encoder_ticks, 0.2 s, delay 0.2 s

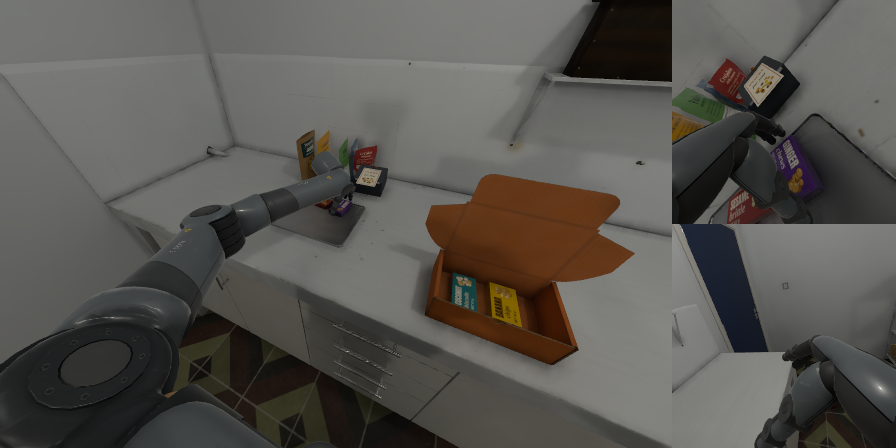R joints -41 57 104 143 -112 107 -82, 267 -472 350, 74 -13 -66, -10 -99 9, 96, tips 17 -13 122, 29 106 123, 6 107 125, -18 107 121. L joints 60 48 -55 65 54 -56 25, 772 307 31, 1 13 -99, -100 9 0, 96, tips 16 13 122, 29 -106 123, 6 -107 125, -13 -40 67. Torso joints 625. Base. Head 24 40. Camera 128 35 511, 70 32 -64, 41 -91 0
1576,2693,3232,3675,775,3266,1113,96,17,-13,122,29,106,123,6,107,125,-18,107,121,2736,2597,1417,2788,2659,1416,2332,96,16,13,122,29,-106,123,6,-107,125,-13,-40,67,625,0,0,2048,2325,2498

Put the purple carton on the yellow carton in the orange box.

1576,2693,3232,3675,775,3267,1113,96,17,-13,122,29,106,124,6,107,125,-18,107,121,2736,2597,1417,2789,2659,1415,2332,91,16,9,124,28,-96,125,6,-102,125,-13,-40,66,625,0,0,2048,2324,2498
